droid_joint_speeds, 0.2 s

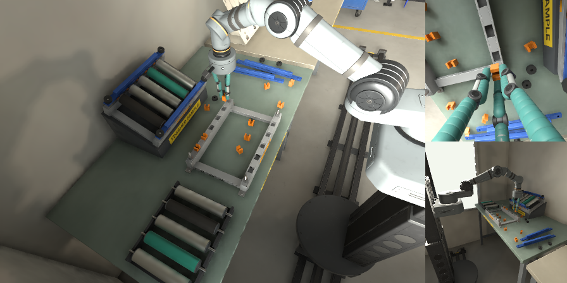R joints -11 21 59 60 -21 72 32, 691 -61 125, 0 -1 -100, 88 47 -1, 19. Torso joints 865. Base. Camera 329 596 799, 35 -49 -80, -88 -47 -10

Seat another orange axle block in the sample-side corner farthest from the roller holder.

[-0.04, -0.03, 0.27, -0.05, 0.11, -0.25, 0.05, 0.90, 0.001, 0.000, 0.000, 0.00]
